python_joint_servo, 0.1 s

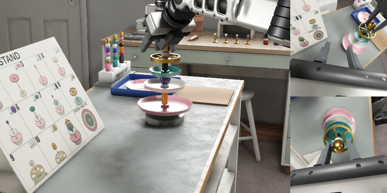R joints 120 10 -123 55 -51 88 138, 557 -106 230, 0 0 -100, -98 22 0, 38. L joints 113 46 -102 97 -75 43 2, 557 91 270, 50 -58 -64, -75 -66 0, 44. Torso joints 343. Base. Camera 352 1195 484, 19 -94 -30, -98 -20 0
right.servo_j([2.097, 0.177, -2.145, 0.954, -0.886, 1.533, 2.401])
right.gripper.move(0.038)
left.servo_j([1.979, 0.798, -1.772, 1.698, -1.305, 0.754, 0.039])
left.gripper.move(0.044)
torso.move(0.343)
base.move(0.000, 0.000, 0.000)

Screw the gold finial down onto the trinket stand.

right.servo_j([2.068, 0.194, -2.073, 0.953, -0.951, 1.561, 1.947])
